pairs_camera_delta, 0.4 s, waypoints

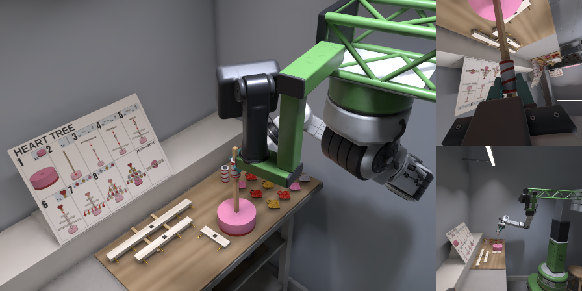R 54 52 1151, -77 62 17, 27 55 -79, 29. Base. Camera 962, -4 -81 -58

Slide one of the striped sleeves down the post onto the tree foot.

position x=+4 y=+65 z=+46 rotation rx=+0.1 ry=-0.3 rz=+0.0 grip=-4 | base forward=+0 left=+0 turn_left=+0.0
